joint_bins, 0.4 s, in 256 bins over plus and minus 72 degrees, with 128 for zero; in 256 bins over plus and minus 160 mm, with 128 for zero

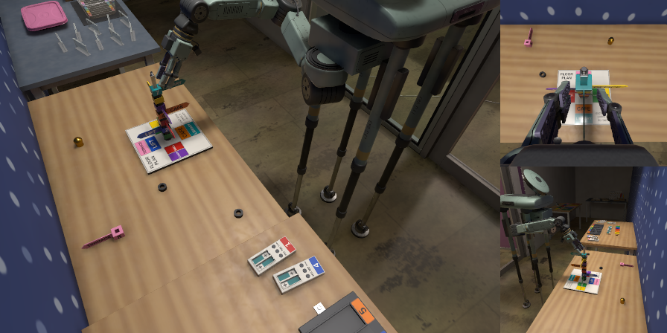R joints 110 102 -71 112 105 -68 8, 630 -334 277, 58 0 -82, -1 -100 0, 46. Torso joints 603. Base. Camera 881 638 944, -34 -56 -76, -86 52 0

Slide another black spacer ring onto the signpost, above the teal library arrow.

130 129 135 137 131 126 133 96 128 128 128 128
